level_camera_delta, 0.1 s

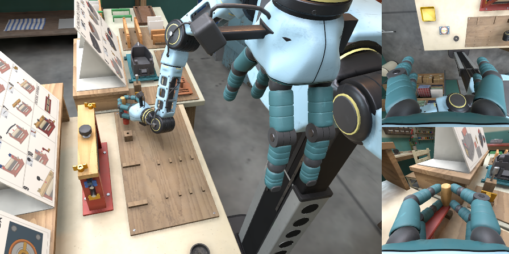R -209 756 901, -73 17 66, 67 4 74, 13, tips 19 -13 130, 19 16 131, -19 16 131, -19 -13 130. L 97 218 233, 0 100 0, -22 0 98, 112, tips 19 66 131, 19 -66 131, -19 -66 131, -19 66 131. Base. Camera 1636, 5 69 72, 100 -7 0

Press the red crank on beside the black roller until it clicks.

R493490494475500494487t500514493i500479490m500479490r500521490 L500500500 B500500500
